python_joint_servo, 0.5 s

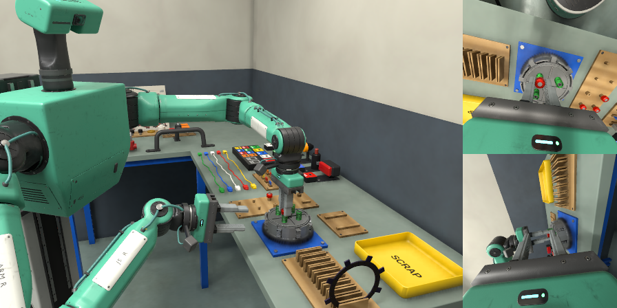R joints 33 31 -63 130 -15 -56 147, 534 5 147, 85 50 -16, -14 -8 -99, 40. L joints 86 35 -90 92 87 -88 -89, 627 161 105, 0 1 -100, -55 83 1, 21. Torso joints 642. Base. Camera 714 -750 585, -25 91 -33, 97 26 0
right.servo_j([0.578, 0.541, -1.094, 2.267, -0.265, -0.976, 2.558])
right.gripper.move(0.040)
left.servo_j([1.509, 0.606, -1.578, 1.614, 1.512, -1.536, -1.546])
left.gripper.move(0.021)
torso.move(0.642)
base.move(0.000, 0.000, 0.000)

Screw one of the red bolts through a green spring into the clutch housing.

right.servo_j([0.581, 0.541, -1.093, 2.270, -0.261, -0.979, 2.556])
left.servo_j([1.529, 0.606, -1.601, 1.618, 1.525, -1.518, -2.533])
left.gripper.move(0.015)
torso.move(0.640)
